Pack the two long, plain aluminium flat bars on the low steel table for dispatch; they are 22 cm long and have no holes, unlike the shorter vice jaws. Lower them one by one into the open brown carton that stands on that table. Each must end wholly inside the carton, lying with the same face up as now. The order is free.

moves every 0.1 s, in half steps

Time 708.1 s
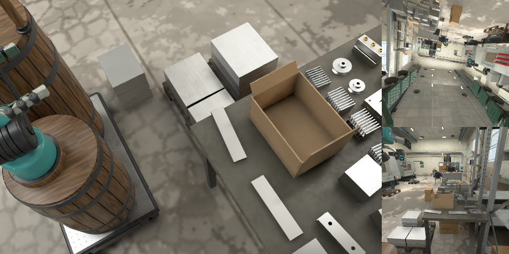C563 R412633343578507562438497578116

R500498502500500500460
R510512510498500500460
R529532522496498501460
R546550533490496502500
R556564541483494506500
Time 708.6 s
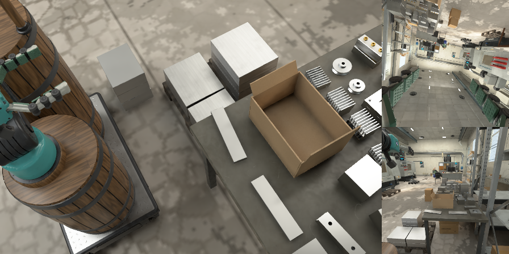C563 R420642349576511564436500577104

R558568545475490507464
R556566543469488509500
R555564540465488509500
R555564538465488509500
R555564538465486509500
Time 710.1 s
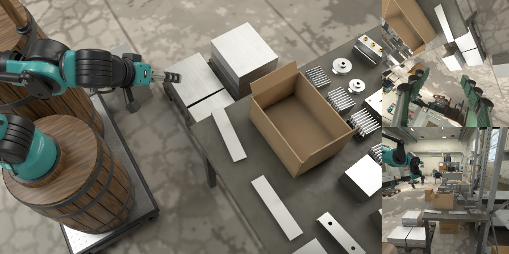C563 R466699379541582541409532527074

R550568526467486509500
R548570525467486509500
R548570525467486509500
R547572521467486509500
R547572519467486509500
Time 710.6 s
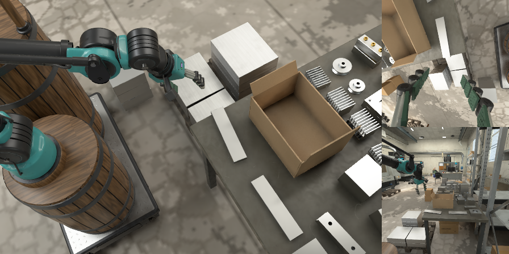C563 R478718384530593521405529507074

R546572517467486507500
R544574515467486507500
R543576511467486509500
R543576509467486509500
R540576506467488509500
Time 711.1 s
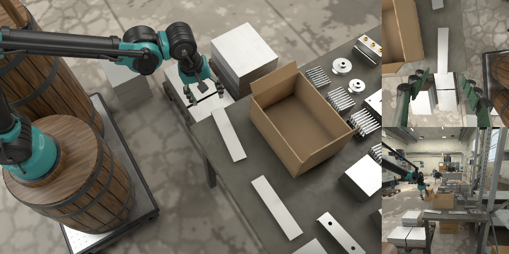C563 R493742388520597491403519484074

R537578500467488509500
R536580497467486509500
R535582491467486509500
R532584485471488506500
R528590480477490505500
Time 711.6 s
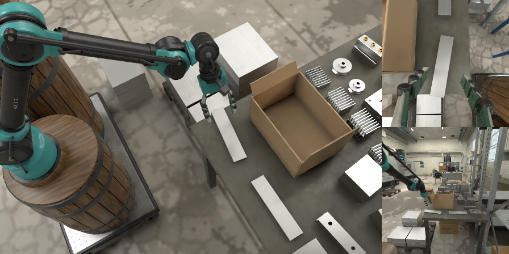C563 R503766385516592464405504469074

R524584477482492504500
R517570476491496504500
R508544482
R502516491500500500500
hold
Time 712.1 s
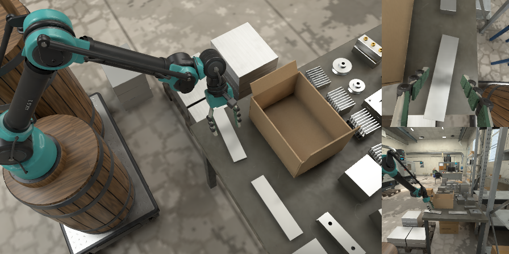C563 R506780381515590459406500466074

hold
R498496500
hold
R496494501
hold
R498494500
hold
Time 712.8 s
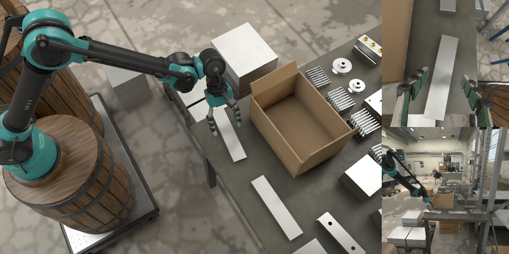C563 R506779381515590459406500466074

hold
R500500498
R505512493
R511526485
R511528483
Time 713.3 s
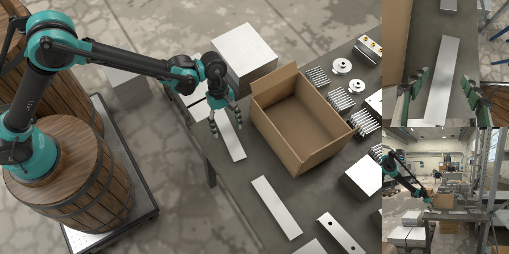C563 R507782380515590459406500466074

R505524487500500500463
R500518492
R501510496
R500502498
hold
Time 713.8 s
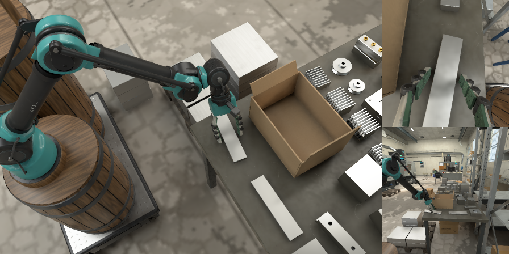C563 R509788377515590459406500466061

hold
hold
hold
hold
R498470498
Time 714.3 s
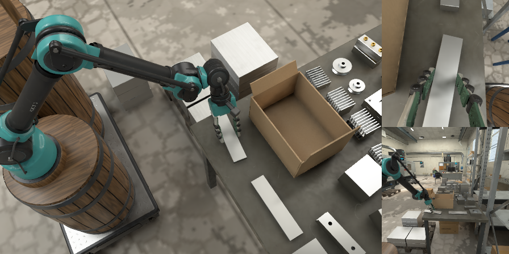C563 R509788377515590459406500466049

R498438500
R500414500
R504398499500498498500
R508394498500496498500
R514396499500494498500
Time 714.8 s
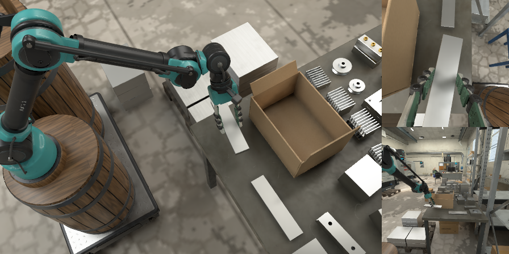C563 R510768377515590459406500465049

R526400497500494500500
R536404495500494500500
R547412492498494498500
R558418492498492498500
R570430492500492498500
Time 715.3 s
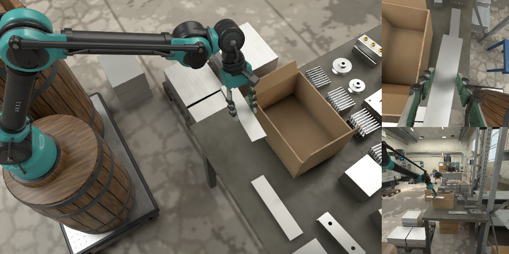C563 R522741375517590460409499459049

R578442490500494498500
R587458488500494498500
R593470487500494498500
R596484488500494498500
R594496489500494498500
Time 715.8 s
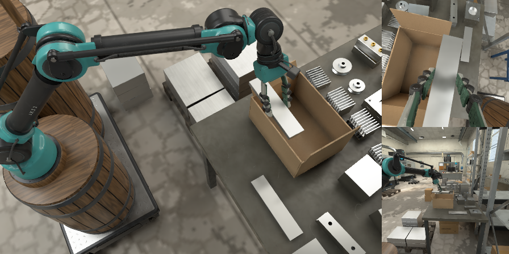C563 R546731372519590462411499454049

R581506489
R563508491500496498500
R534504495
hold
R498496500
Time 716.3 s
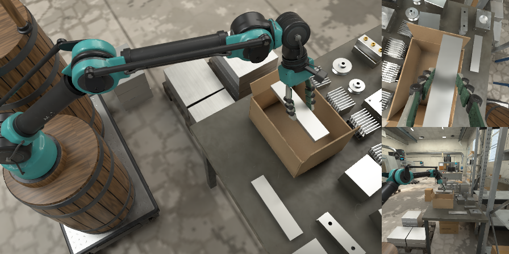C563 R560733369521590462412500452049

hold
hold
hold
R496524501
R496558501
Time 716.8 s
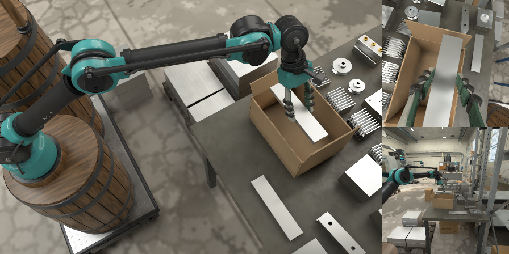C563 R560738369521590462413500451049

R498582500
R498594500500502500500
R498598500
R496594503
R496586503
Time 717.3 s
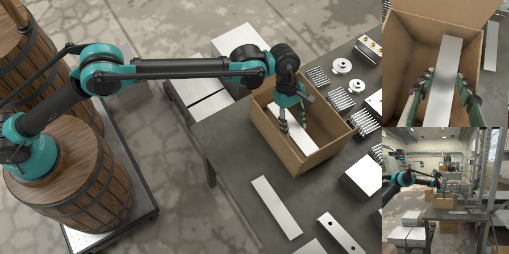C563 R560765369521590461412500452049

R496576501
R498564500
R498554500
R498544500
R498534500
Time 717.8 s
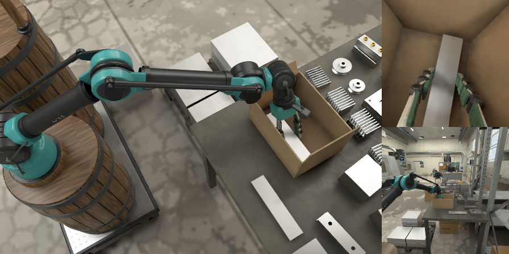C563 R560782369521590462412500452049

R498522502
R496512503
R496502501
hold
hold
R498498500500500500510
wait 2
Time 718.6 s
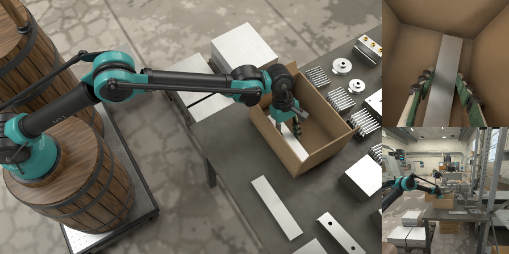C563 R560786369521590462412500452049

hold
hold
hold
hold
hold
R498468500
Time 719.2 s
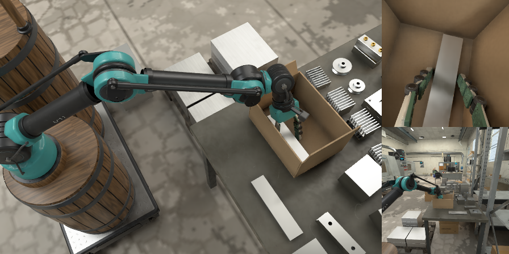C563 R560787369521590462412500452059

R498436500
R498412498
R500400498
R498394498
R495394495
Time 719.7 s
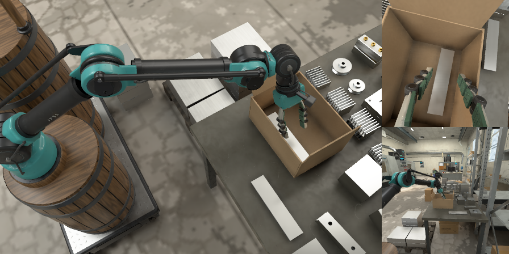C563 R560761369520590462412500452059

R488396484
R480402472
R467418452
R460438435500498498515
R455470420
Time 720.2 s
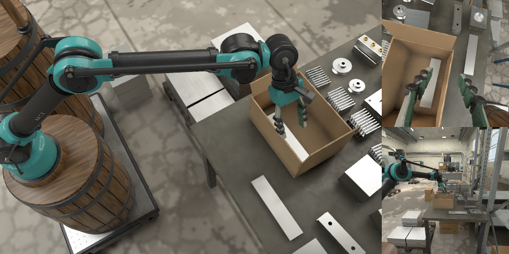C563 R553740356521590462413500452059

R451500414
R455526413
R462542418498500500500
R469556421
R474562426498502500500
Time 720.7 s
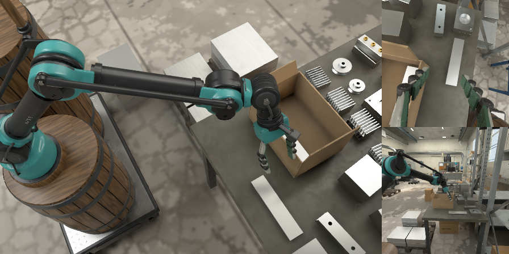C563 R542751333522590462413500451074

R482570432
R489576437498500500500
R496578440
R501580447
R505572456
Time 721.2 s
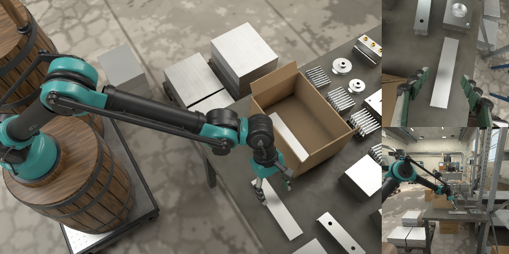C563 R541774317522589461413500451074

R508556470
R505528485
R501506496
R498496500500500498500
hold
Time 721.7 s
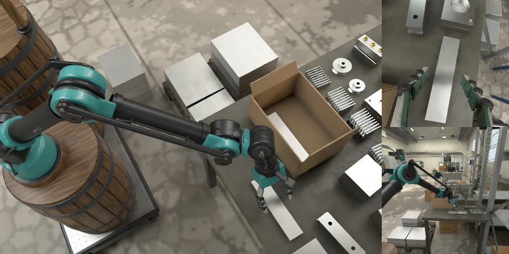C563 R542780314522589460413500452074

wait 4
R498494502
hold
hold
hold
R503512493
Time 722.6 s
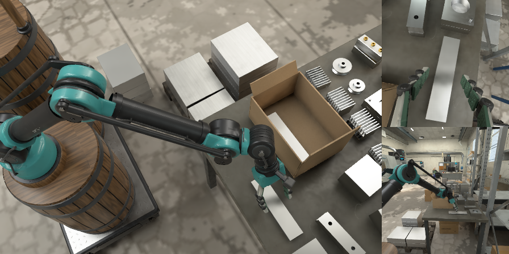C563 R542779314522589460413500452074

R505528487
R507528484
R505522487500500500463
R502516491
R501510496
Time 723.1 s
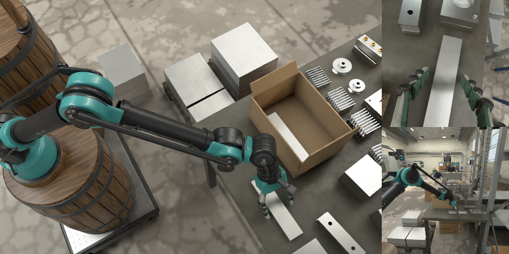C563 R544787311522589460413500452074

R500502498
hold
hold
hold
hold
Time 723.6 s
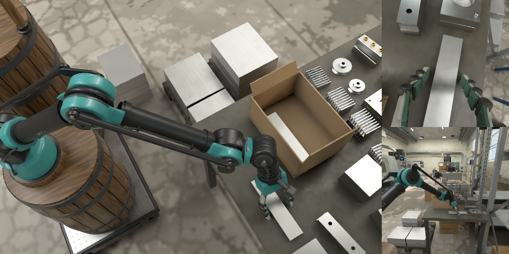C563 R544788310522589460412500452068

hold
hold
hold
R498466500
R498432500
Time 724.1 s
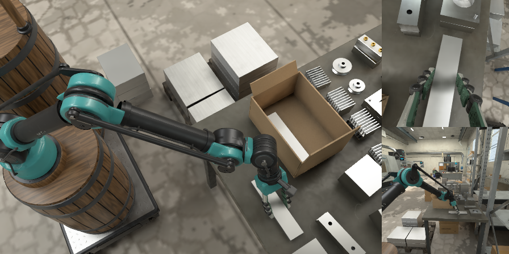C563 R544787310522589460412500452049

R498406502
R499392504
R500388508
R503390514
R506392521
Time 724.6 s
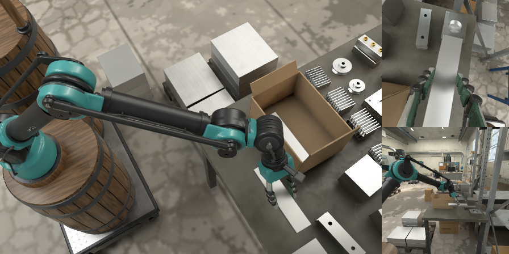C563 R545761311522589461412500452049

R508392527500498498500
R510396537
R513402544
R518410556
R522418567500498498500
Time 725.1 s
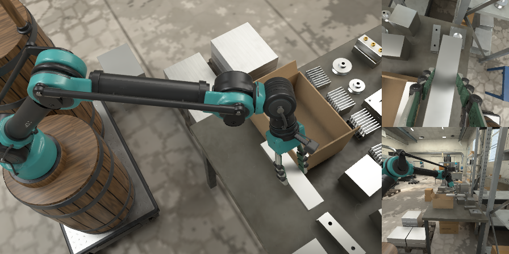C563 R549731323522589461413500451049

R527430578
R530446586
R531464592
R532480595500498498500
R535498597
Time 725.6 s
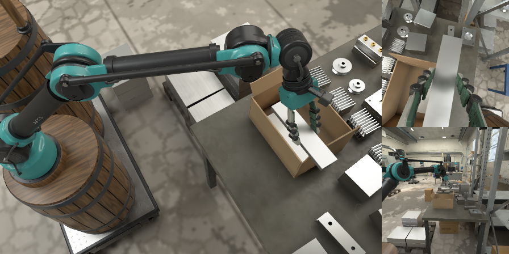C563 R558720347523589461413501450049

R535514597
R532530593
R528540586
R523544569
R515538552502498500500
